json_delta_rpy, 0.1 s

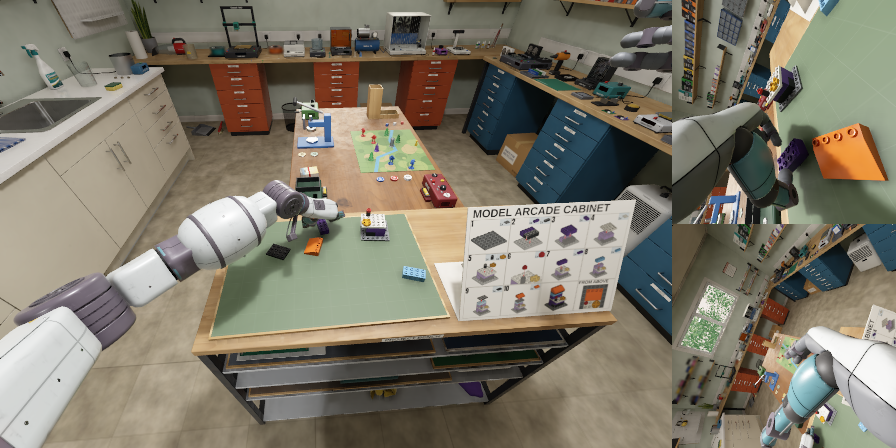R 519 -417 617, 72 69 -12, 61 -70 -38, 119, tips 21 -14 152, 30 130 154, 6 130 155. L 827 -7 34, 50 7 -86, -22 98 -5, 27, tips 24 -26 134, 25 -91 135, 8 -54 93. Camera 140 -6 670, 73 -5 -69, -7 -100 0

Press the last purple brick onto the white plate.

{"right": {"position": {"x": 0.1, "y": 0.0, "z": 0.0}}, "left": {"position": {"x": -0.1, "y": -0.5, "z": -2.9}, "grip": 0.19, "thumb": {"thumb_x": 0.0, "thumb_y": -2.6, "thumb_z": 0.0}, "index": {"index_x": 0.0, "index_y": 2.5, "index_z": 0.0}}}
